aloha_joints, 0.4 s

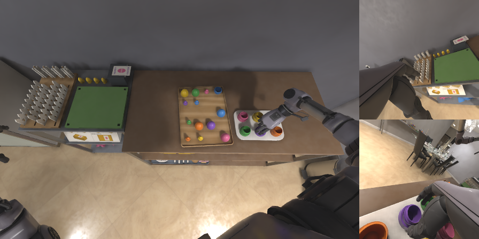R joints -22 65 77 106 -78 -120, 217 -570 61, 0 -1 -100, -7 100 -1, 60, tips 14 9 124, 24 84 126, 5 84 125, -11 40 65, -27 38 59. L joints 37 28 99 29 -97 4, 593 426 365, 0 0 -100, -100 0 0, 96, tips 15 12 123, 26 -105 124, 5 -106 125, -16 -106 122, -40 -102 103. Torso joints 662. Camera 210 -28 851, 33 -19 -92, -49 -87 0
[0.645, 0.493, 1.720, 0.498, -1.701, 0.071, 1.00, 0.015, 0.012, 0.123, 0.026, -0.105, 0.124, 0.005, -0.106, 0.125, -0.016, -0.106, 0.122, -0.040, -0.102, 0.103, -0.391, 1.139, 1.340, 1.857, -1.364, -2.097, 0.63, 0.014, 0.009, 0.124, 0.024, 0.084, 0.126, 0.005, 0.084, 0.125, -0.011, 0.040, 0.065, -0.027, 0.038, 0.059, 0.662]

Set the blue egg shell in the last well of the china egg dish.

[0.645, 0.493, 1.719, 0.497, -1.701, 0.071, 1.00, 0.015, 0.012, 0.123, 0.026, -0.105, 0.124, 0.005, -0.106, 0.125, -0.016, -0.106, 0.122, -0.040, -0.102, 0.103, -0.245, 1.106, 1.347, 1.839, -1.326, -1.815, 0.63, 0.015, 0.009, 0.124, 0.024, 0.085, 0.126, 0.005, 0.085, 0.126, -0.012, 0.040, 0.065, -0.027, 0.038, 0.060, 0.662]
